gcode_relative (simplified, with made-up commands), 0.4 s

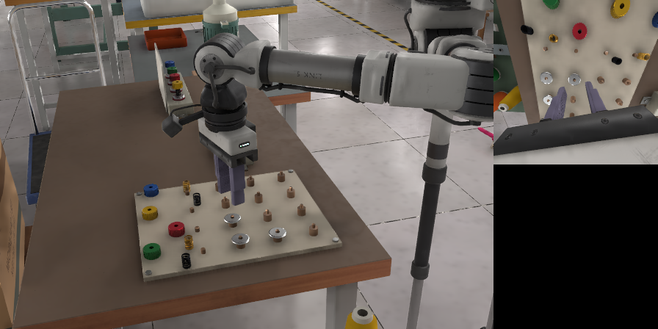R 704 149 66, -1 -1 -100, 26 -96 0, 36. Base. Camera 862 936 527, -21 -86 -46, -97 25 -4

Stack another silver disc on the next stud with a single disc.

G91 G1 X0.3 Y2.8 Z-31.4 A-0.1 B0.1 C4.6 S36.4
